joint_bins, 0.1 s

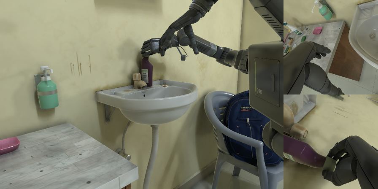R joints 109 93 -79 118 58 -49 -36, 500 -490 1143, 68 -65 -34, 69 72 0, 24, tips 16 27 124, 21 68 126, 4 65 125, -12 60 122, -28 62 109. L joints 139 8 -84 100 97 -95 94, 362 -73 1162, 0 0 -100, -100 0 0, 96, tips 15 12 123, 21 -106 124, 4 -106 125, -13 -107 122, -28 -104 102. Torso joints 230. Camera 440 676 1185, 8 -97 -23, -100 -7 -4

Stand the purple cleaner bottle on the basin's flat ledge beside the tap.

132 123 136 123 137 118 121 25 128 128 128 128 128 128 128 128 128 128 128 128 128 128 128 128 128 128 128 128 128 128 255 128 128 128 128 128 128 128 128 128 128 128 128 128 128 128 128
